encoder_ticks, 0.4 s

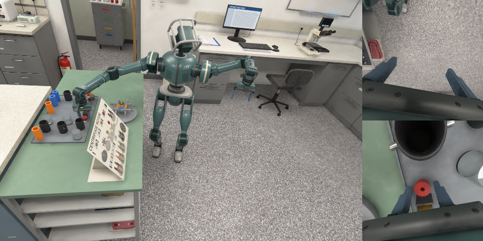R joints 76 55 -71 37 -101 88 -38, 512 -595 31, -1 -2 -100, 32 -95 1, 48. L joints 11 115 4 100 117 -101 11, 335 473 284, 0 0 -100, 0 100 0, 110. Torso joints 379. Base. Camera 1546 64 1034, -76 1 -65, -9 99 13
2912,2675,1236,2465,894,3049,1612,48,2176,3356,2094,3181,3383,903,2169,110,379,0,0,2048

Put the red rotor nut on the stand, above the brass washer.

2913,2674,1236,2465,893,3050,1612,8,2176,3356,2095,3181,3383,903,2169,110,379,0,0,2048
